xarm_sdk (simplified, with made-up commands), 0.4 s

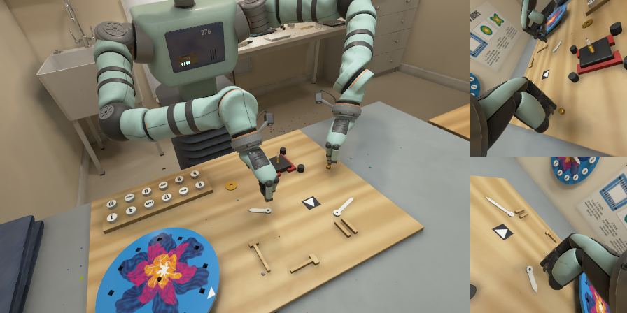R 625 -32 69, 0 0 -100, 100 0 0, 0, tips 17 37 68, 14 40 105, 5 37 63. L 577 184 42, 0 0 -100, -65 76 0, 0, tips 18 -37 67, 14 -42 105, 5 -37 63. Base. Camera 955 -204 480, -74 25 -62, 40 91 -10
right.set_servo_cartesian([625.4, -32.4, 69.1, 180.0, 0.0, 89.8])
right.set_gripper_position(0)
right.move_thumb(17.3, 36.7, 67.9)
right.move_index(14.5, 40.2, 104.6)
right.move_middle(5.5, 36.5, 62.8)
left.set_servo_cartesian([576.9, 184.4, 42.1, 179.7, 0.0, -139.7])
left.set_gripper_position(0)
left.move_thumb(17.7, -37.4, 67.4)
left.move_index(14.2, -41.8, 105.1)
left.move_middle(5.0, -36.5, 62.5)
base.move(0.0, 0.0, 0.0)

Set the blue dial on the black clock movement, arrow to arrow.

right.set_servo_cartesian([624.7, -32.6, 69.7, 179.9, 0.0, 89.8])
right.move_thumb(17.3, 36.8, 67.9)
right.move_index(14.4, 40.0, 104.9)
right.move_middle(5.6, 36.2, 63.2)
left.set_servo_cartesian([575.9, 184.0, 70.9, 179.7, 0.0, -139.7])
left.move_thumb(17.7, -37.5, 67.3)
left.move_index(14.2, -40.3, 105.0)
left.move_middle(4.9, -36.3, 63.0)
base.move(0.1, -0.2, 0.0)
